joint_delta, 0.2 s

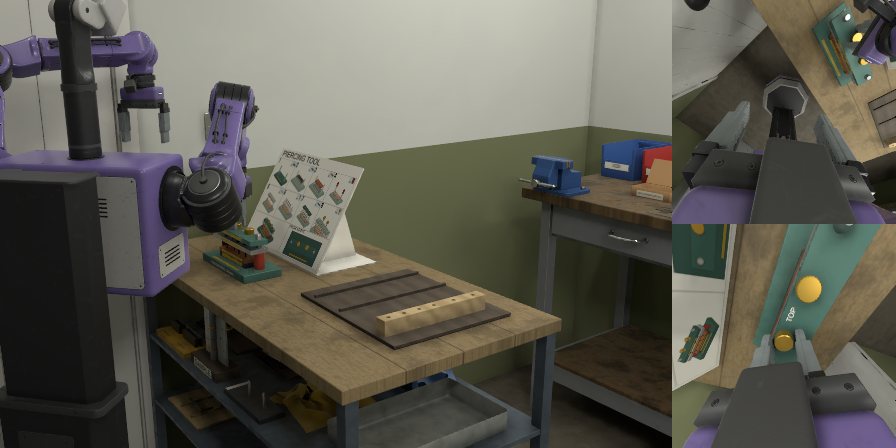R joints 128 -7 19 68 8 -71 144, 598 -83 114, 0 0 -100, -98 19 0, 33. L joints 151 20 54 86 1 -110 83, 461 91 361, 0 0 -100, 0 -100 0, 94. Torso joints 750. Base. Camera -1212 -799 621, 94 23 -26, 23 -97 -1

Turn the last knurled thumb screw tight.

R473554575495400475190507 L499498500499499501500500 B500500500
